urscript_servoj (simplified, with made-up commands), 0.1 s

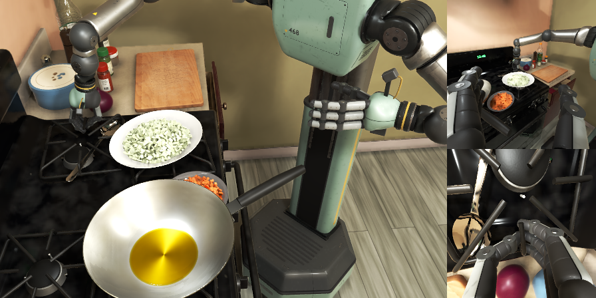R joints 95 47 -108 64 -72 -3 147, 656 -472 39, 16 -17 -97, 76 -60 23, 0, tips 0 -5 142, 23 3 144, 0 6 147, -23 2 144. L joints -10 54 39 129 -60 45 153, 403 226 334, 24 -97 -7, -97 -24 -10, 126, tips 0 76 145, 23 -74 147, 0 -74 147, -23 -74 147. Torso joints 871. Camera 1086 569 840, -54 -52 -66, -69 72 -1
right: servoj([1.6501, 0.8133, -1.8915, 1.1150, -1.2573, -0.0510, 2.5591])
right: rq_move(255)
right: set_thumb([0.000, -0.005, 0.142])
right: set_index([0.023, 0.003, 0.144])
right: set_middle([0.000, 0.006, 0.147])
right: set_ring([-0.023, 0.002, 0.144])
left: servoj([-0.1743, 0.9473, 0.6847, 2.2600, -1.0469, 0.7821, 2.6625])
left: rq_move(0)
left: set_thumb([0.000, 0.076, 0.145])
left: set_index([0.023, -0.074, 0.147])
left: set_middle([0.000, -0.074, 0.147])
left: set_ring([-0.023, -0.074, 0.147])
set_torso([0.871])

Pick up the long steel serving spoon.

right: servoj([1.6890, 0.7652, -1.9292, 1.0769, -1.3089, -0.0284, 2.5603])
right: set_thumb([0.000, 0.016, 0.129])
right: set_index([0.023, -0.009, 0.139])
right: set_middle([0.000, -0.012, 0.138])
right: set_ring([-0.023, -0.008, 0.139])
left: servoj([-0.1674, 0.9500, 0.6890, 2.2613, -1.0464, 0.7845, 2.6743])
set_torso([0.867])
